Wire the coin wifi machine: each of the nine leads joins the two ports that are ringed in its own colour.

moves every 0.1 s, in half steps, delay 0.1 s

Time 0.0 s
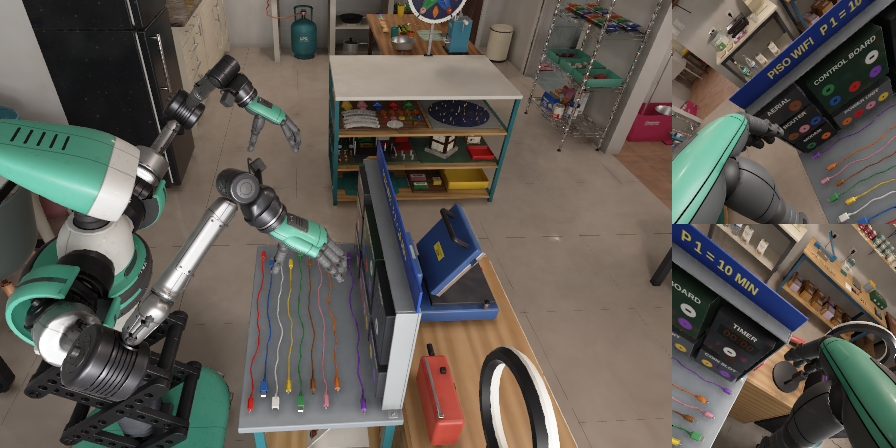C538 R483645409501600500600499503096t515488623i521606624m504606625r487607622l472604602e410646358 L458645520500600501400500498096t515512623i521394624m504394625r487393622l472396602e387644574

hold
B499504500
B496514501
R499498504 L499500504 B492525503
B490531503
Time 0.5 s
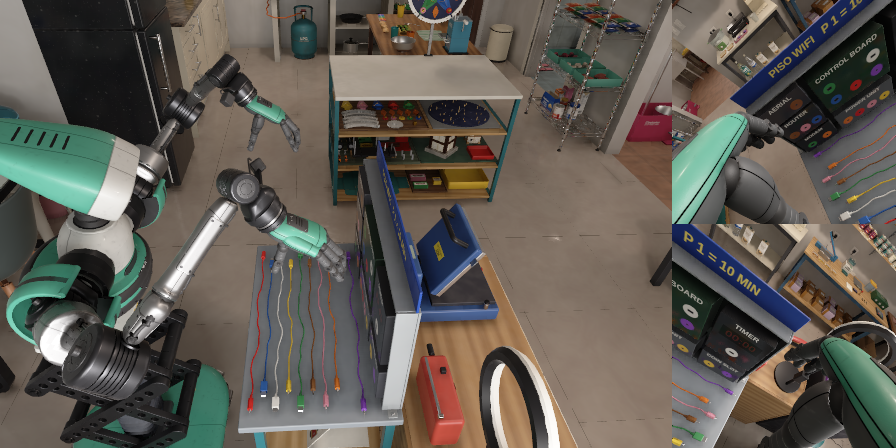C538 R482645413500600501600500504096t515488623i521606624m504606625r487607622l472604602e409646363 L456645523500600501400500498096t515512623i521394624m504394625r487393622l472396602e385644579

B491528503
B495518502
hold
hold
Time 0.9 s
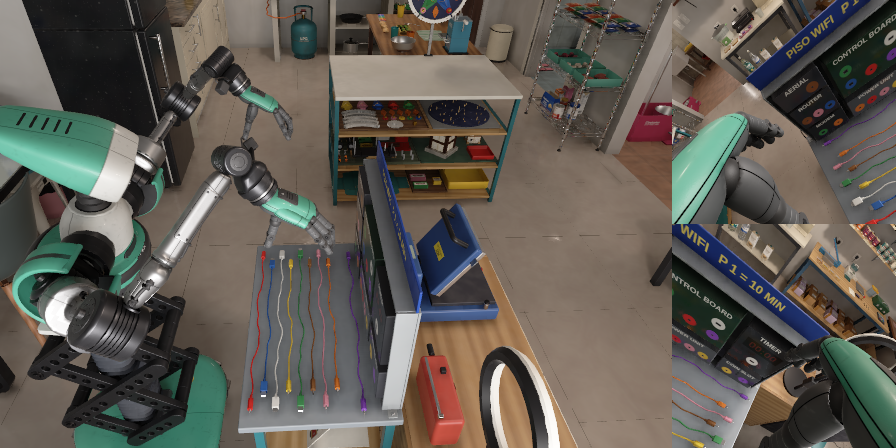C538 R479644426501600499600499504096t515488623i521606624m504606625r487607622l472604602e407646372 L452646536500600500400500497096t515512623i521394624m504394625r487393622l472396602e381644588

hold
hold
hold
hold
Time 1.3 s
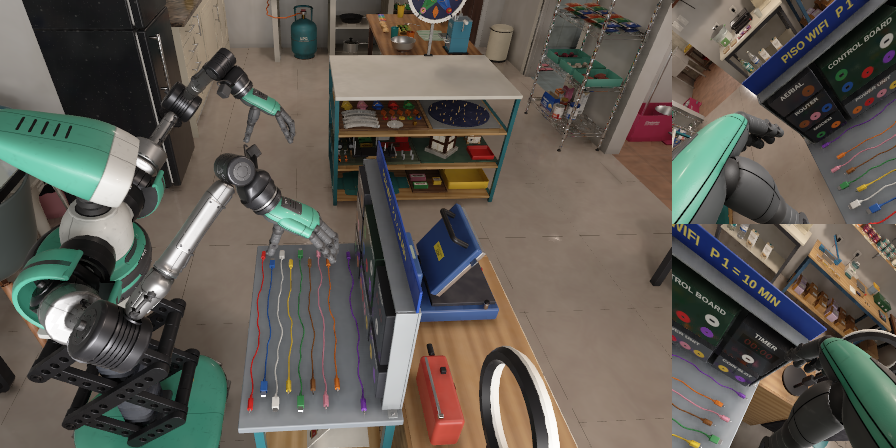C538 R479645423501600500600499504096t515488623i521606624m504606625r487607622l472604602e407646371 L453645533500600501400500497096t515512623i521394624m504394625r487393622l472396602e382644587

hold
hold
hold
hold
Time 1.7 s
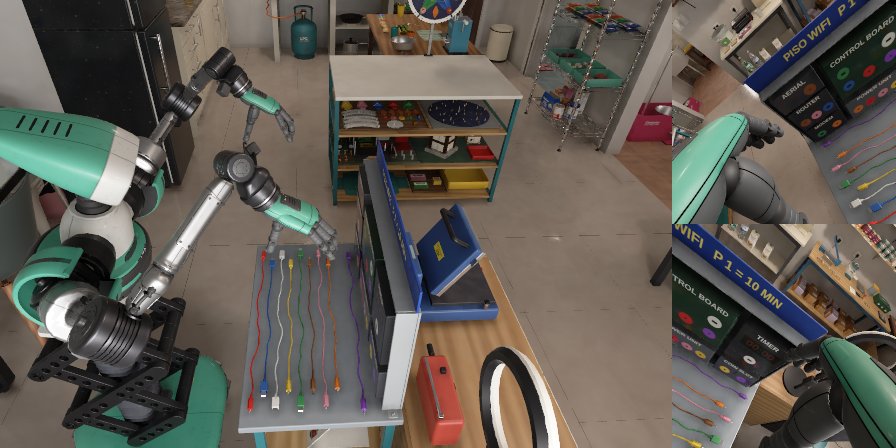C538 R480645423501600500600499504096t515488623i521606624m504606625r487607622l472604602e407646372 L453646533500600501400500497096t515512623i521394624m504394625r487393622l472396602e382644587

R497496503 L497498501
R495484503e503496503 L496486501e520508498
R496468501e506486506 L496468501501500498500e537510495
R496452499501500498500e504470508 L498454499e541500490
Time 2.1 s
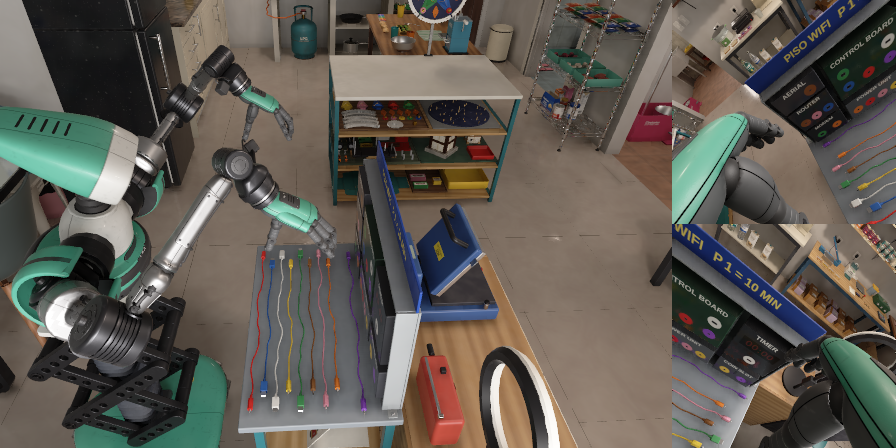C538 R479641424501600500600499504096t515488623i521606624m504606625r487607622l472604602e407645373 L452642534501600501400501497096t515512623i521394624m504394625r487393622l472396602e386645587

R498448499e501462509 L498450499e537490485
R500456500e499462510 L498454499e535490482
R502468501499500502500e499468508 L502466501e533496481
R506484500e502482507 L506482500501500503500e534508480
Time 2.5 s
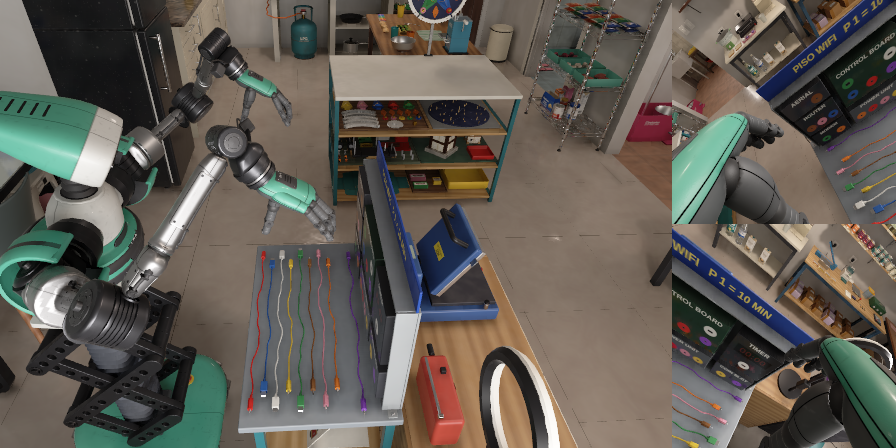C538 R479631423501600500600499504096t515488623i521606624m504606625r487607622l472604602e407637375 L452632534501600500400501497096t515512623i521394624m504394625r487393622l472396602e393644583

R506496500e503496503 L506496500e528516484
Le516512490
hold
hold
